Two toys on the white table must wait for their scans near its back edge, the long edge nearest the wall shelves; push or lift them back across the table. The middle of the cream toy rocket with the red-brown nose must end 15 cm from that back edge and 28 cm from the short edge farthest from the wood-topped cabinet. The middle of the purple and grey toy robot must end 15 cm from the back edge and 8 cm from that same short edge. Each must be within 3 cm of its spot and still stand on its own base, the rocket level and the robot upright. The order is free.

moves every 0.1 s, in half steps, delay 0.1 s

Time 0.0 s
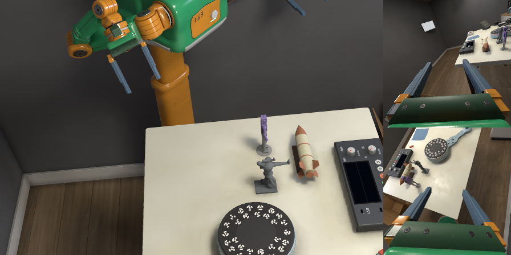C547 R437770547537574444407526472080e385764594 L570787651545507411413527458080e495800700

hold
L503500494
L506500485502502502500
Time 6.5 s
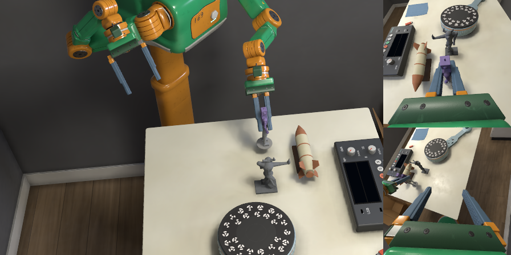C547 R437770547537574444407526472080e385764594 L521808534508565424401500489015e528782628

hold
L491500507500502500500
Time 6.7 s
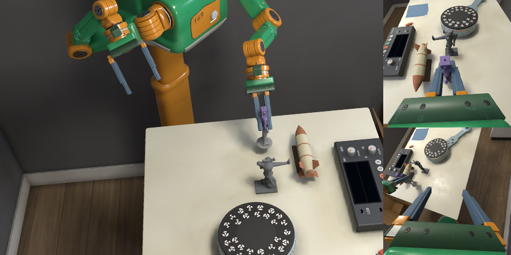C547 R437770547537574444407526472080e385764594 L521808534508565424401500489015e528782628

L479498509500504500500
R499498504 L458500512500510500500
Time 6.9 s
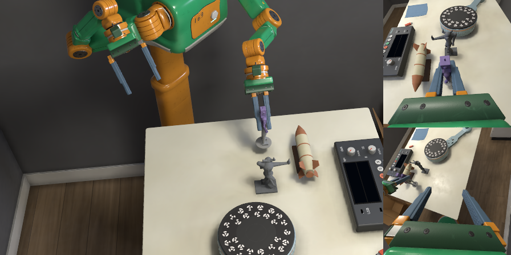C547 R437770547537574444407526472080e385764594 L519808535507565424400500490015e528783628

L439500516500514500500
L418500521500520500500
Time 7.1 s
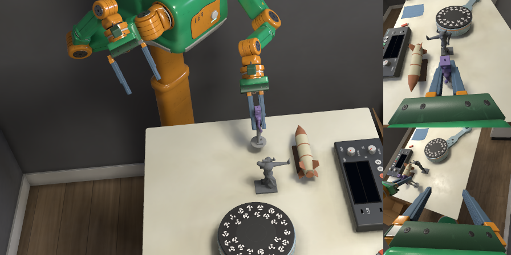C547 R437770547537574444407526472080e385764594 L513808536504564424400500495015e527784628

L404500525500524500500e488506496
L395500528500524502500e491500493
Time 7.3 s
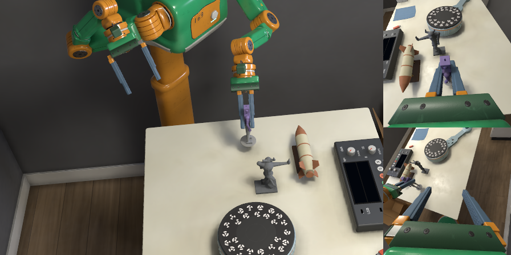C547 R437770547537574444407526472080e385764594 L500808539497564423400501505015e525785628

L393500528500526502500e487496490
L393502530500526500500e486490484
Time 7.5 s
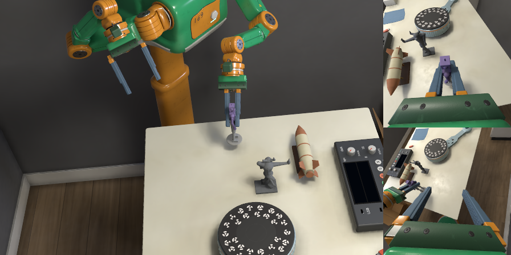C547 R437770547537574444407525472080e385764594 L492808541491564424401500512015e524785627

L393502530502526500500e480490481
L397502528502526502500e479486479
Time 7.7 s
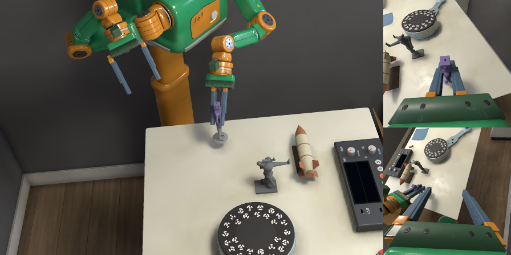C547 R437770547537574444407525472080e385764594 L480808543485564425402501520015e522784625

L406502525502524502500e478484481
L424510522500520502500e478494487
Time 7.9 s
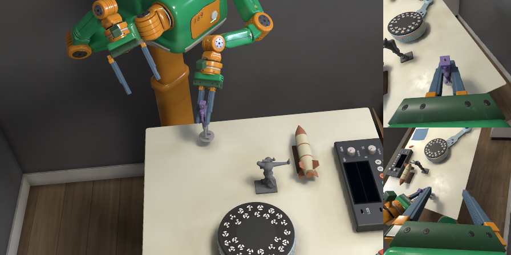C547 R437770547537574444407526472080e385764594 L470808546478564427404500528015e520782623

L443520518500516500500e479504493
L468532512
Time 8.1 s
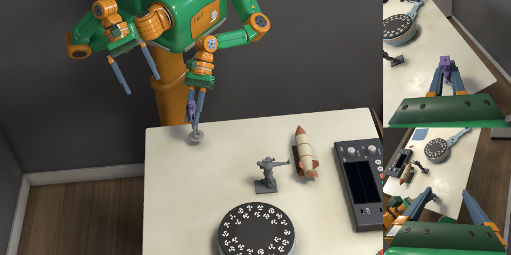C547 R437770547537574444407526472080e385764594 L463811547474564428406500535015e518783623

L487536508
L497530504
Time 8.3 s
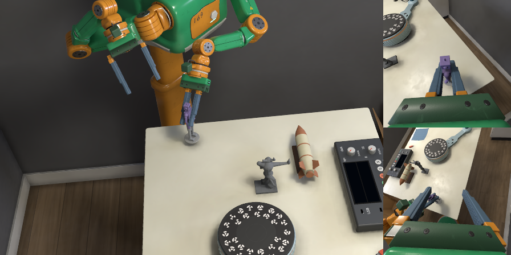C547 R437770547537574444407526472080e385764594 L462814548473564428406500535015e517785623

L500520502
hold
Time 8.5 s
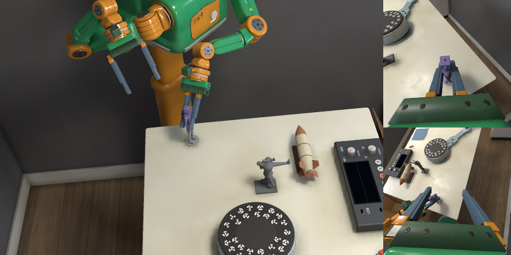C547 R437770547537574444407526472080e385764594 L462816548473564428406500535015e516785624

L501504504
hold
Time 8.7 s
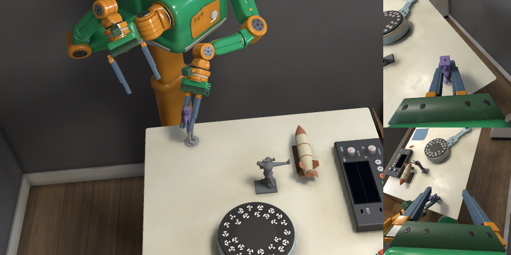C547 R437770547537574444407526472080e385764594 L462816548473564428406500535015e517786624

hold
L502504502500500500535
hold
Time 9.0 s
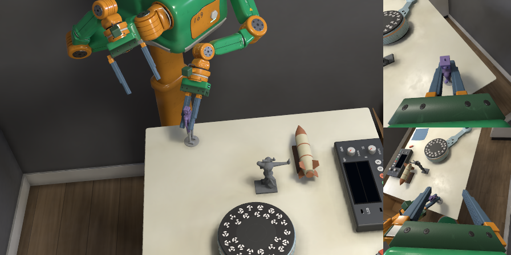C547 R437770547537574444407526472080e385764594 L462816548473564428406500535015e517786624

hold
L500500502
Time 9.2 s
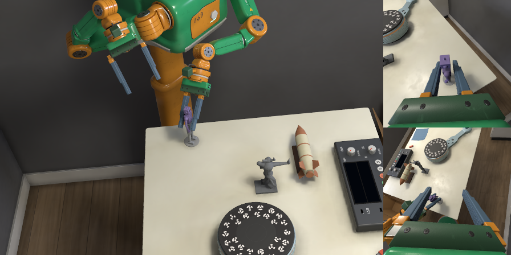C547 R437770547537574444407526472080e385764594 L462817548473564428406500535049e517786624

hold
L503494510
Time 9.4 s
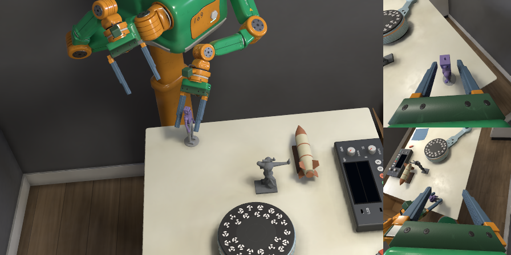C547 R437770547537574444407526472080e385764594 L462817548473564428406500535050e517786624

L507486519
L514472534
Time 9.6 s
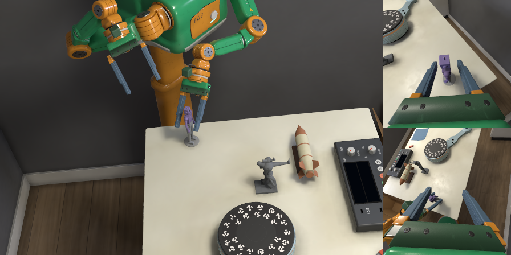C547 R437770547537574444407526472080e385764594 L462816549473564428406500535050e518786624

L518460547
L523452556
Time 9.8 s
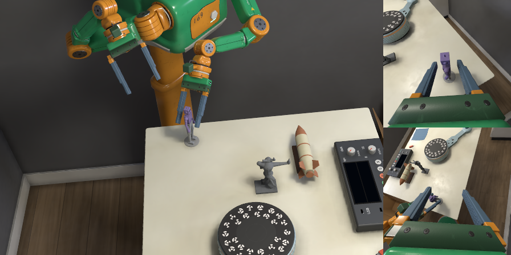C547 R437770547537574444407526472080e385764594 L464813553473564428406500535050e521785626

L525452556502500500500
L524460548
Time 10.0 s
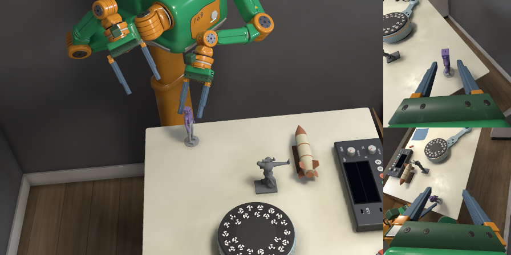C547 R437770547537574444407526472080e385764594 L466808558473564428406500535050e525785627

L523472537500500500503
L531486526
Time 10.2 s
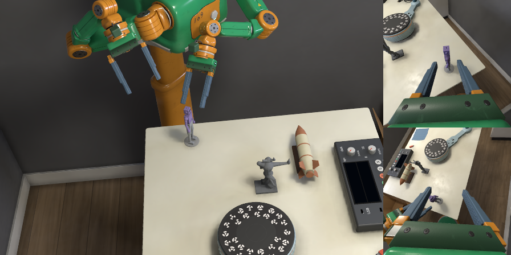C547 R437770547537574444407526472080e385764594 L469804563473564428406500535050e528784629

L542496520500500500504
L562502523
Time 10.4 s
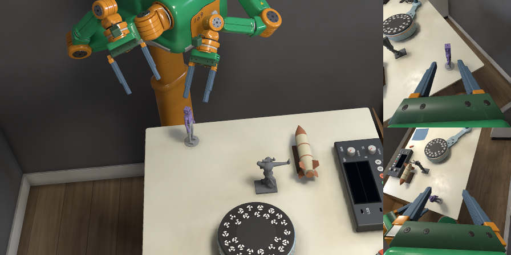C547 R437770547537574444407526472080e385764594 L472803565473564428406500535057e531784631

L579502527502500500505
L592502535
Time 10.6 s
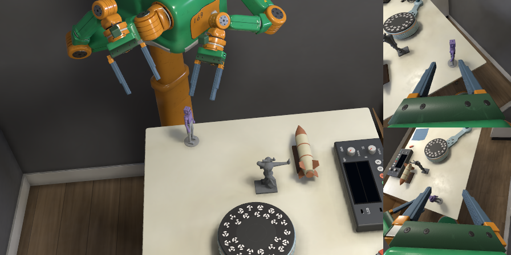C547 R437770547537574444407526472080e385764594 L479803568473564428407500535062e537784638

L600502540500500498506
L601502544
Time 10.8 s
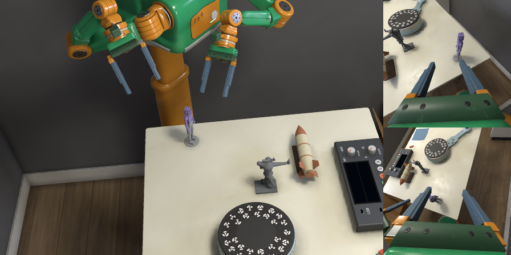C547 R437770547537574444407526472080e385764594 L489803571472564428407499536068e544782647

L598500548500498500505
L596500553502498500500
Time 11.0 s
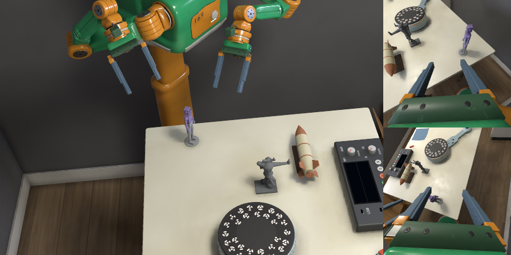C547 R437770547537574444407526472080e385764594 L499803576472564428407500536073e549780658

L591500557502500500504e522456608
L585498554
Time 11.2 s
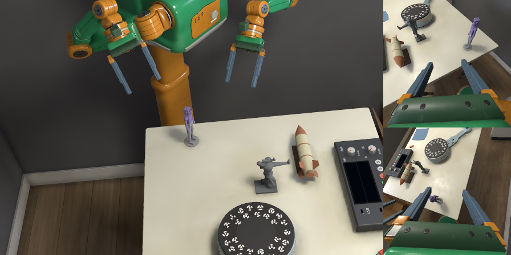C547 R437770547537574444407526472080e385764594 L509803582472564428407500536077e551776670

L576498551
L563498543500498498500
